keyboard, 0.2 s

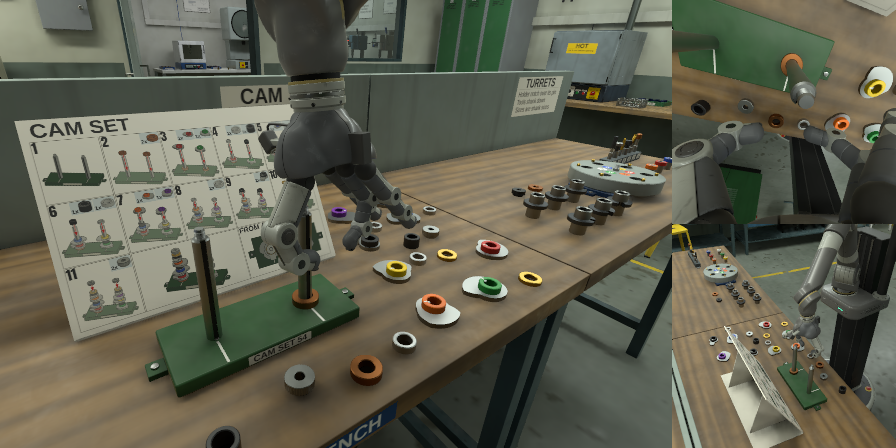R 1 232 401, 11 99 -8, 68 -2 73, 48, tips 0 -37 158, 30 125 157, 0 35 160, -30 125 157. Camera 362, 1 43 90, 100 -3 0

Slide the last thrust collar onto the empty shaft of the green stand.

> d15 f14 s21 i3 j4 index 0 -1 0 ring 0 -1 0
